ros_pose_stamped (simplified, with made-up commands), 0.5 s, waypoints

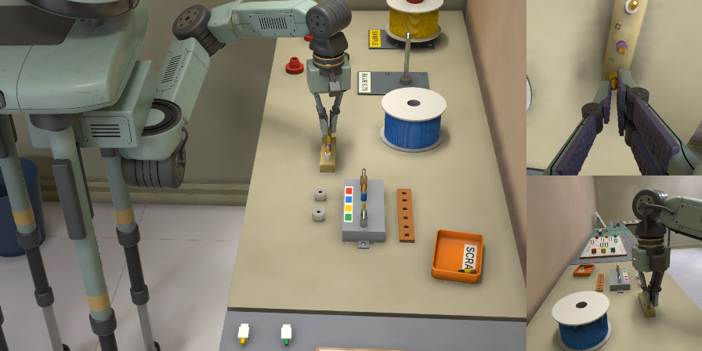R 575 152 777, 0 0 -100, -99 -17 0, 5. Base. Camera 579 -1369 1719, -8 81 -58, 100 7 -4
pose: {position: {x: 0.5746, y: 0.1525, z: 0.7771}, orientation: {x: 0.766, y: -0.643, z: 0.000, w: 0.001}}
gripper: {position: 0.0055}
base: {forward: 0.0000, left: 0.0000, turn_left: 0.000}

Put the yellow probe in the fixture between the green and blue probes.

pose: {position: {x: 0.5788, y: 0.1363, z: 0.8385}, orientation: {x: 0.766, y: -0.643, z: 0.000, w: 0.001}}
gripper: {position: 0.0000}
base: {forward: -0.0002, left: 0.0001, turn_left: 0.000}
